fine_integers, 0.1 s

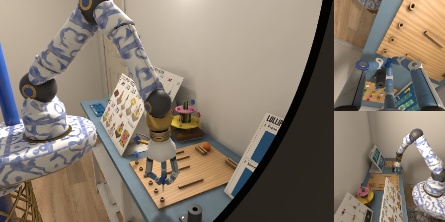R 356 -341 888, 7 0 -100, 100 0 7, 13, tips 0 -15 147, 12 7 146, -12 7 146. Base. Camera 90 -862 1345, 44 82 -37, 88 -47 0
35567,-34054,88766,21885,21847,768,1253,0,-1456,14661,1223,688,14641,-1229,713,14628,0,0,0

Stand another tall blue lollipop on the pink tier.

38097,-31019,91749,21974,21824,723,0,0,-1153,14509,856,493,14436,-802,473,14416,9,14,-1
